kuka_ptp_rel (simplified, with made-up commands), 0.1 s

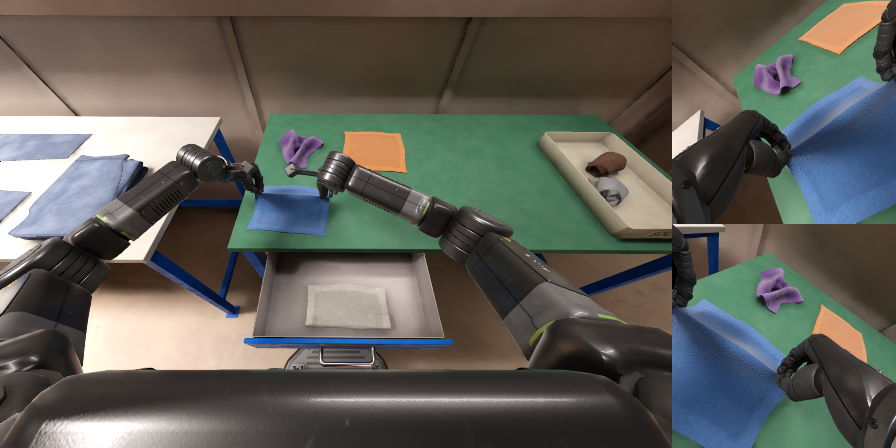R joints 59 10 -70 81 27 -73 67, 553 45 882, 0 14 -99, 100 2 0, 0, tips 15 43 123, 18 58 126, 4 56 125, -12 51 122, -27 54 110. L joints 52 46 -55 85 57 -55 25, 571 251 880, -4 -14 -99, -98 19 1, 0, tips 16 -45 122, 18 -58 125, 4 -57 124, -12 -52 122, -28 -54 109. Torso joints 334. Base. Head 0 54. Camera 73 2 1415, 57 0 -82, 0 -100 0

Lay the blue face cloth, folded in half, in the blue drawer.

R: SET_index({index_x -0.1, index_y -1.0, index_z 0.2})
